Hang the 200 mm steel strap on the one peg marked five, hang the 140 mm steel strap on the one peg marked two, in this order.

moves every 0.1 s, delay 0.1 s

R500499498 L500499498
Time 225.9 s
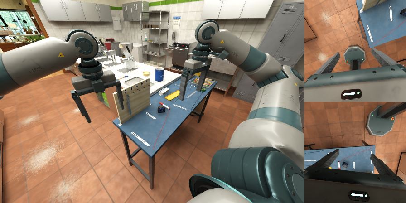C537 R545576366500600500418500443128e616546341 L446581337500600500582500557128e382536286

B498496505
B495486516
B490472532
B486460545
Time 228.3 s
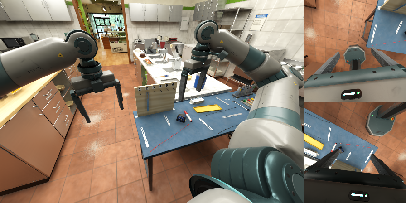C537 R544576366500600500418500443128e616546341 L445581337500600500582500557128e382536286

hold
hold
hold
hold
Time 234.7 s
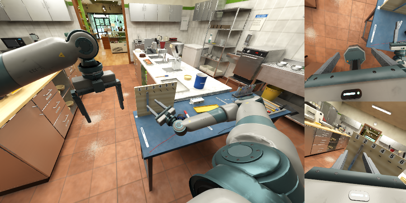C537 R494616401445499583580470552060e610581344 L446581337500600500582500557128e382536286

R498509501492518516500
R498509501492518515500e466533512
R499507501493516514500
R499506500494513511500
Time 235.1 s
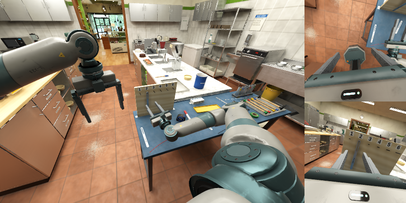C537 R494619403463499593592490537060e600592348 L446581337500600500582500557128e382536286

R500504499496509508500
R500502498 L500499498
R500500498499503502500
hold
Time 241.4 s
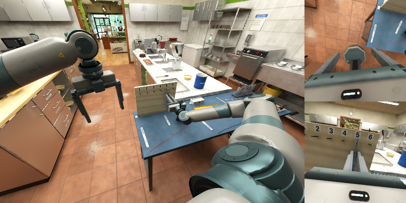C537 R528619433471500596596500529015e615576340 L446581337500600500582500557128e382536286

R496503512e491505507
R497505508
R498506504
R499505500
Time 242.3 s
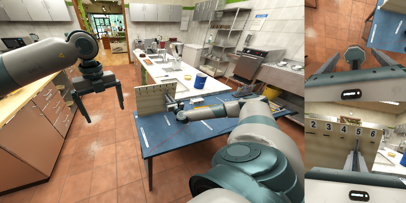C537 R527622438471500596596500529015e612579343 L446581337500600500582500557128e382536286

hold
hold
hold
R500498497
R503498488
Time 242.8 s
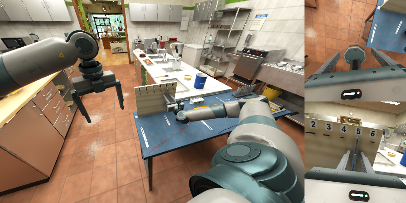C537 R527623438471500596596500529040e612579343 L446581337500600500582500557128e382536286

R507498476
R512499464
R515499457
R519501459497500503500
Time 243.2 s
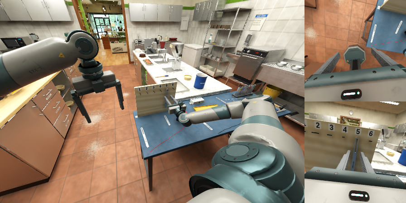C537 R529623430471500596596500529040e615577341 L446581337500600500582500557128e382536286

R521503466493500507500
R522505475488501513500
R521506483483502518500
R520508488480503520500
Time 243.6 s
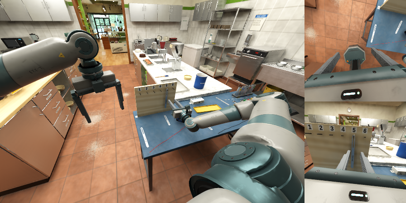C537 R536624420472506596595511528040e620571336 L446581337500600500582500557128e382536286

R521508491478504521500
R522509492478505521500
R523508493478506522500
R524509494478507522500
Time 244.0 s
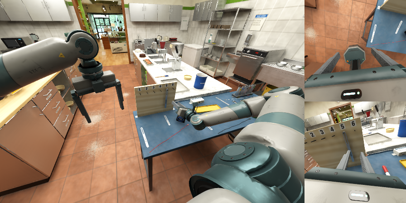C537 R543627417473522594590540517040e624562332 L446581337500600500582500557128e382536286

R524508494478508521500
R524509494478509520500
R524509494478510520500e510481484
R524509494479511520500
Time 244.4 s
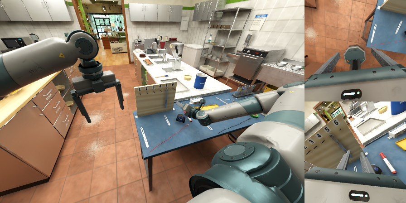C537 R550631415474537589578562497040e628554327 L446581337500600500582500557128e381536286

R524509493479512519500
R525508493479514518500
R525508493479515518500
R524508493479516518500
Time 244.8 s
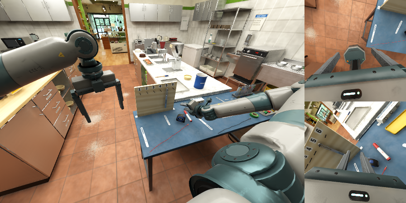C537 R558634414476552582560574470040e631547322 L446581337500600500582500557128e381536286

R524508493479516517500
R524509493479517516500
R525509492480518515500
R524508492480519515500
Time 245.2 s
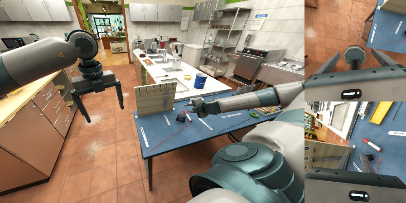C537 R566637412479566572537574444040e632542318 L446581337500600500582500557128e381536286

R524508492481520514500
R524507492481521513500
R524508492481521512500
R525507492481522511500
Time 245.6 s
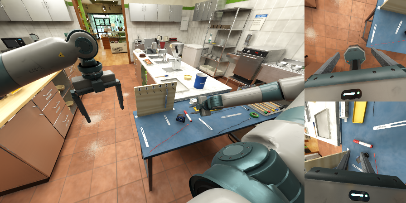C537 R574640409482577561510563423040e631536318 L446581337500600500582500557128e381536286

R525507492481523511500
R524507492482524510500
R525507491482524509500e493492508
R525507491482525508500
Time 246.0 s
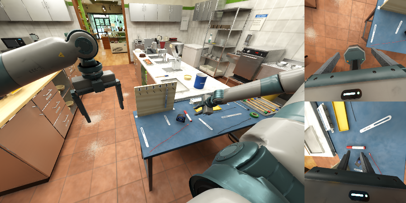C537 R583643407486587548481545413040e628530320 L446581337500600500582500557128e381536286

R524507491482525507500
R523507491483525506500
R523507490483526505500
R524506490484527504500
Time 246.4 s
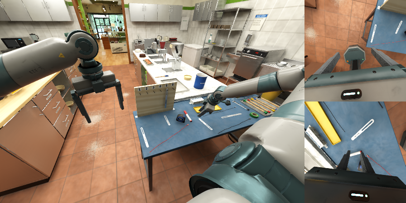C537 R591646405490594534454526415040e627530322 L446581337500600500582500557128e381536286

R524506490484527503500
R524506491484527502500
R524506491484527500500
R524505492485527499500
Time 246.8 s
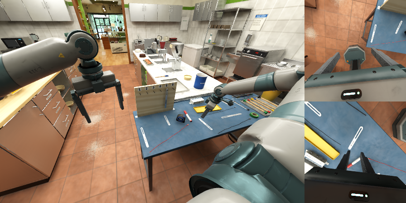C537 R599649402494598518429509430040e627533323 L445581337500600500582500557128e381536286

R523505492486525498500
R520504493489521498500
R515503493492516498500
R510501495495511498500
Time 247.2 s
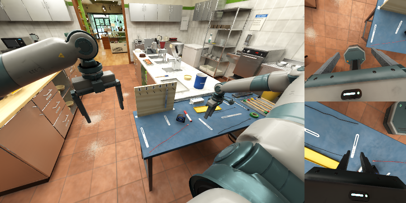C537 R606651400499600504413501451040e626538326 L445581337500600500582500557128e381536286

R506499497497507499500
R503499498
hold
hold
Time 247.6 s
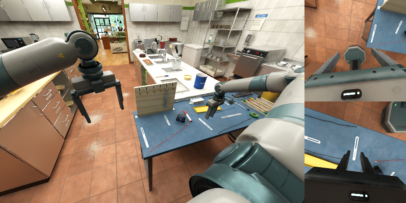C537 R608651399500600500409500459040e626540327 L445581337500600500582500557128e381536286

R500499498
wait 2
R500508498
R500519497
R500531497
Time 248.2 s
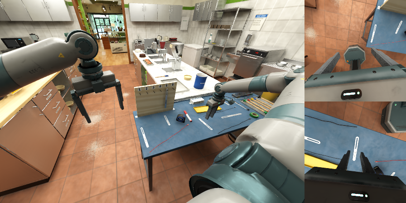C537 R608653399500600500409500459040e626540328 L445581337500600500582500557128e381536286

R500535497500500499500
R500533498
R500527498
R500521498500499500500
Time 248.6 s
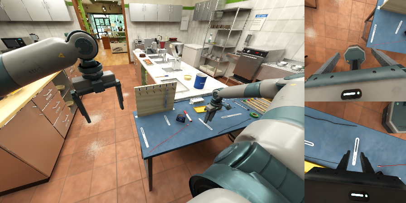C537 R608664399500600500409500459040e625547330 L445581337500600500582500557128e381536286

R500517498
R500515498
R500513498
R500509498
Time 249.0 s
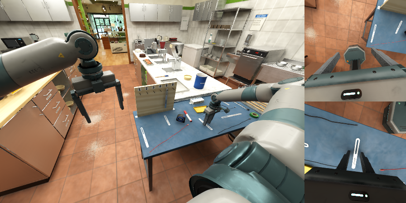C537 R609670399500600499409500458040e625552331 L445581337500600500582500557128e381536286

hold
hold
hold
hold
R499502498500500500460
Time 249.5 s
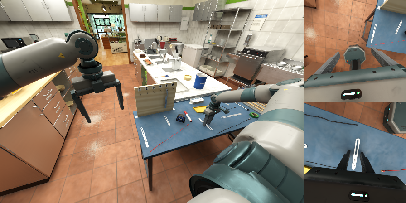C537 R609671399500600500409500458040e625554331 L446581337500600500582500557128e382537286

hold
hold
hold
hold
hold
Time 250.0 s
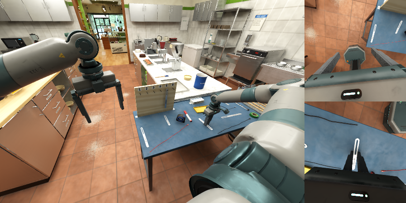C537 R609671399500600500409500458015e625554331 L446581337500600500582500557128e382537286

R500496499
R500486499
R499471499
R497455498
R491451498502496500500
R482458498506488501500
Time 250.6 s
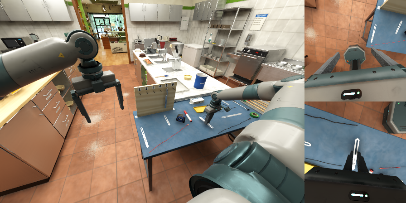C537 R608665398500600500409500458015e625548330 L445581337500600500582500557128e381536285

R473469500510479502500
R466479501514473503500
R461484501516470502500
R458487500517469501500
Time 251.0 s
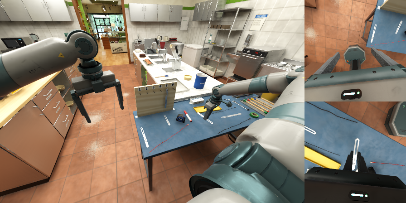C537 R601653399499600509419504442015e626538326 L445581337500600500582500557128e381536286

R456487500518469499500
R456487500518469498500
R456487500519470496500
R456486500519470495500
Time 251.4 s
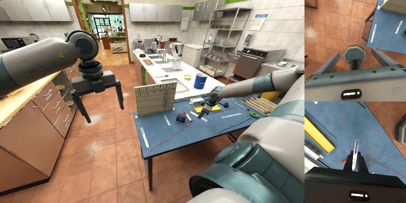C537 R587649400493596527444519420015e626532324 L445581337500600500582500557128e381536286

R456487499519470494500
R456486499520471493500
R456487499520472491500
R456486500521473490500
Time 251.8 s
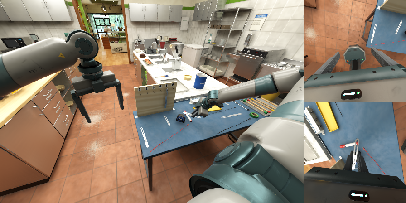C537 R574646401488589544475540412015e627531323 L446581337500600500582500557128e381536286

R456485500521473488500
R456485500522474487500
R457485500523475486500
R456485500523476485500
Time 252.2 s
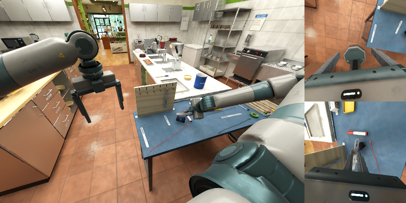C537 R559642401484579559508560421015e628538324 L446581337500600500582500557128e381536286

R457484500523477484500
R457484500523479483500
R457484500524480482500
R457484499524481482500
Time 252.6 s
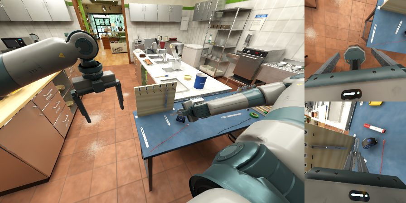C537 R545637402480566572539573444015e627548328 L446581337500600500582500557128e381536286

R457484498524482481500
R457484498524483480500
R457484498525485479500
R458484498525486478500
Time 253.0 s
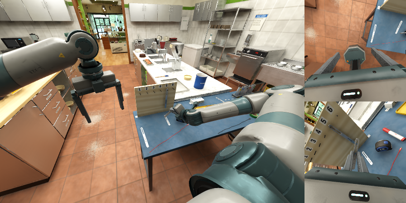C537 R531632402476551583564572475015e623563333 L446581337500600500582500557128e382536286

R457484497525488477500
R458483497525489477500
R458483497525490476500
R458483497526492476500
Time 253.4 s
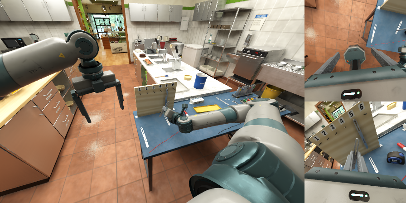C537 R518628402474533591583555503015e616581338 L446581337500600500582500557128e382536286

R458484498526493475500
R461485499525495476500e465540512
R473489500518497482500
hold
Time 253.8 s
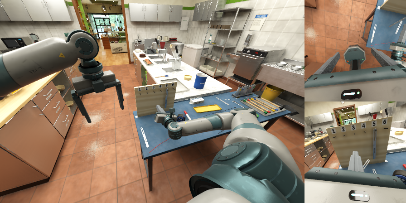C537 R504623403473515595594526523000e606597341 L446581337500600500582500557128e382536286

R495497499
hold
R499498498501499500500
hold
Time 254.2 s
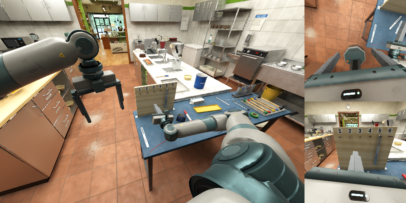C537 R501621403473509596596515525000e602600343 L446581337500600500582500557128e382536286

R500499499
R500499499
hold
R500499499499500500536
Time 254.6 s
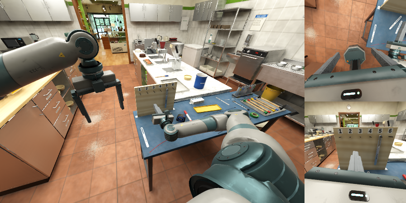C537 R501621403472509596595515526000e603600343 L446581337500600500582500557128e382536286

R501503500496501499500
R502507501492502499500
R505513503486503498500
R506518504482504497500
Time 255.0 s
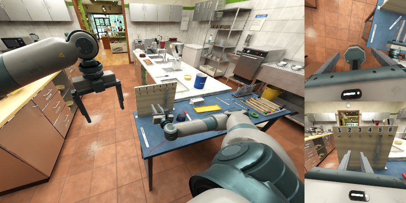C537 R501623403473512596596516525036e602599343 L446581337500600500582500557128e382536286

R508522505479504496500
R508523505477505496500
R509523505476506496500
R509523504476506496500
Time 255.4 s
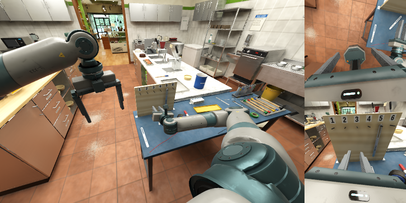C537 R504630405478534592597517517036e602596345 L446581337500600500582500557128e382536286

R509524504476506496500
R509523504476506496500
R509522503476506496500
R509522502476507496500
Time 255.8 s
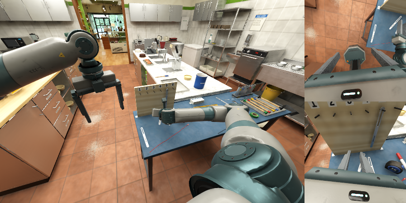C537 R507638407486558581599516505036e600593348 L446581337500600500582500557128e382536286

R509522502476507495500
R508522502476507495500
R508521502476507495500
R509520501477508495500
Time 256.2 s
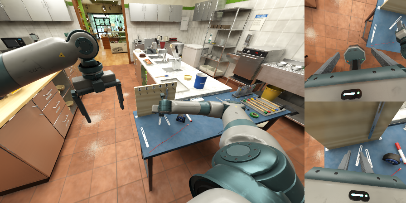C537 R510645409495578563599512494036e596592351 L446581337500600500582500557128e382536286

R508519500478508495500
R507519501480507495500
R506523504485505496500
R506527507
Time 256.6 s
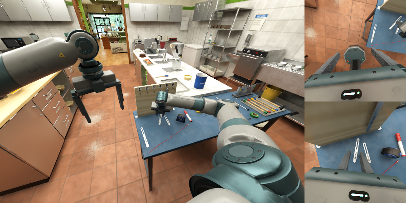C537 R513653410504591541598503483036e590593354 L446581337500600500582500557128e382536286

R506531509
R505532510
R503527508500500500500
R501523505
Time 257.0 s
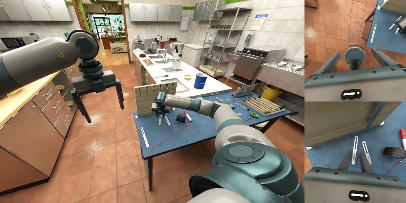C537 R515662413507594534598500480036e587596355 L446581337500600500582500557128e382536286

R499518503
R499514502
R499508501
hold
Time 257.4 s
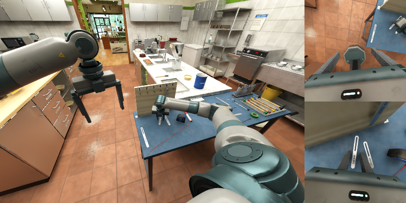C537 R515670414507594533598500481036e586599354 L446581337500600500582500557128e382536286

hold
hold
R500502499500500500464
hold
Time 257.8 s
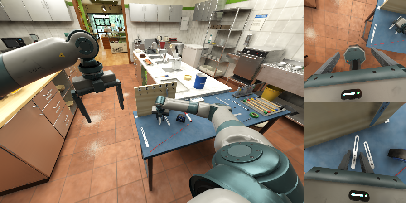C537 R515670415507594534598500481036e586599355 L446581337500600500582500557128e382536286

R500502499
hold
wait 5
R501495497
R502486494
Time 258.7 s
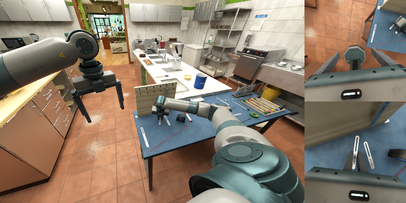C537 R515670415507594534598500481015e586599355 L446581337500600500582500557128e382536286

R502473488
R503462482
R500462482505498501500
R498469487510496502500
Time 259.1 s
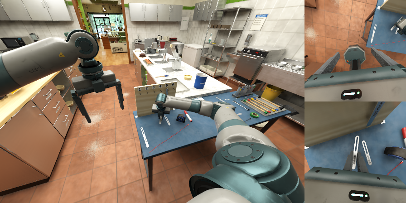C537 R515662411506594534598500481015e588596354 L446581337500600500582500557128e382536286

R494477492516494503500
R492481496520494503500
R489481497522493503500
R488481498523493503500
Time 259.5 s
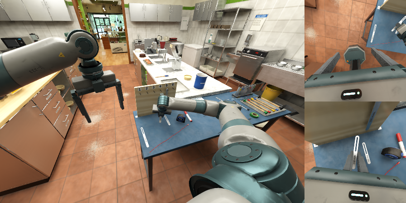C537 R513655409502586550599506487015e594593352 L446581337500600500582500557128e382536286

R487479498523492503500
R487480497523492503500
R486479497523493503500
R487480496523493503500
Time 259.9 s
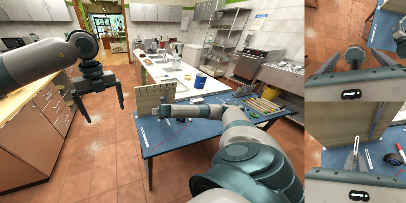C537 R509649409494571571599510498015e597594350 L446581337500600500582500557128e382536286

R487479496524493503500
R487479496524494502500
R487478496524494502500
R487477495524494502500
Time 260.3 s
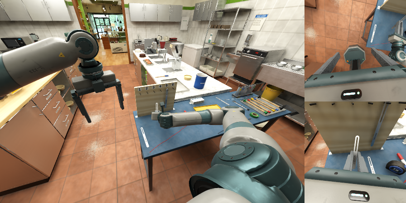C537 R505642408487550586599512508015e598598347 L446581337500600500582500557128e382536286

R487478494524494502500
R487477494524495502500
R488478494525495502500
R488478494525496502500
